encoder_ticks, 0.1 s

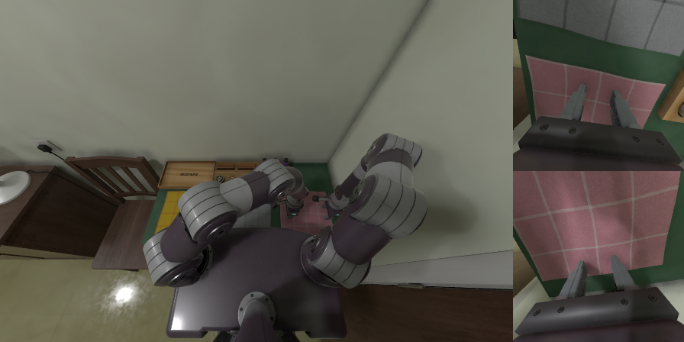R joints 33 30 58 92 -33 0 90, 291 -340 27, 0 0 -100, 100 0 0, 45. L joints -56 47 46 62 0 26 -33, 294 -158 28, -1 1 -100, 100 1 -1, 45. Torso joints 791. Base. Head 0 58. Camera 11 -3 853, 53 0 -85, 0 -100 0
2426,2389,2711,3092,1673,2048,3068,45,1411,2579,2568,2759,2046,2341,1668,45,791,0,0,2048,2049,2707

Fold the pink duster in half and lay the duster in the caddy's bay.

2422,2384,2722,3085,1675,2048,3070,45,1411,2579,2568,2759,2046,2341,1667,45,791,0,0,2048,2049,2706
